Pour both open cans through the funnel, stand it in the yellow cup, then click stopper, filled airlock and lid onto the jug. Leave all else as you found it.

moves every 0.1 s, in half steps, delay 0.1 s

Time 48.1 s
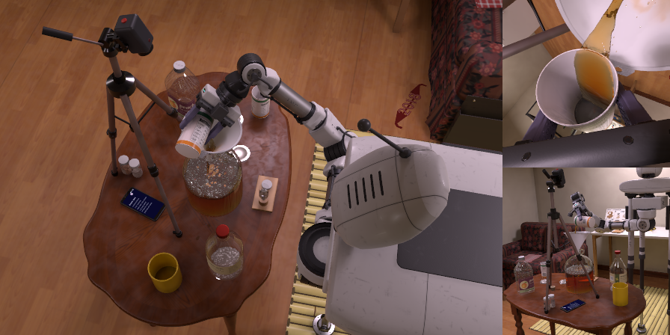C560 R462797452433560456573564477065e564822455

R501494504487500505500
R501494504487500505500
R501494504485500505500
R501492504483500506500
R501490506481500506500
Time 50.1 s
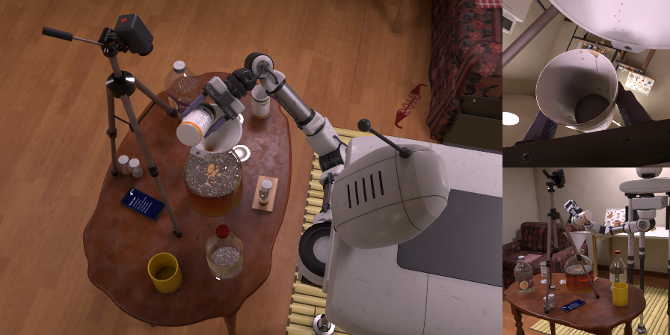C560 R463793456427530438565559453065e562834453

R499504496513500495500
R498512490527500492500
R497520484544500487500
R494526483558500482500e507448507
R494520483567500478500
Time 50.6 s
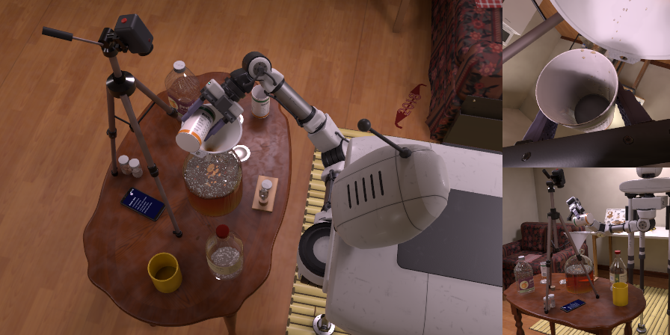C560 R462795454430548447569564466065e563829454

R497510484569500478500
R498494490571500477500
R496482493569500478500
R481484479558506482500
R464498463547514490500
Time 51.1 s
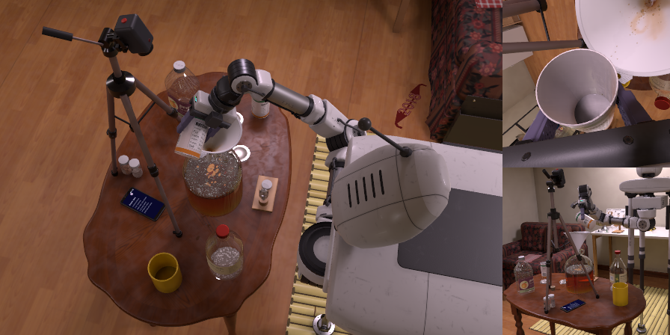C560 R461795451443581486582557503065e564807455

R441522441536524499500
R425540425531534502500
R422554418531540502500
R426562419534542497500e398408480
R431570424535542493500e357432478
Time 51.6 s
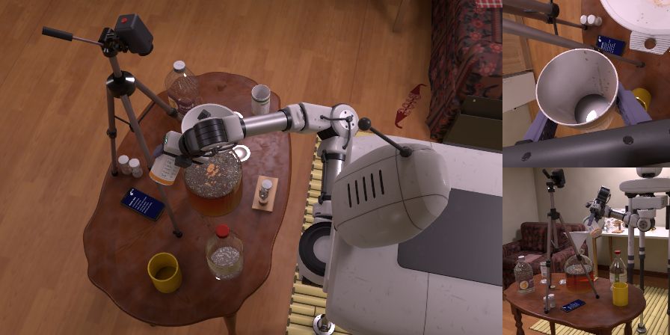C560 R445803435448581527584554498065e555788454

R433576430534540487500e324450467
R434582436531538481500
R437588442530534476500
R439594449525530474500
R440600457521526471500
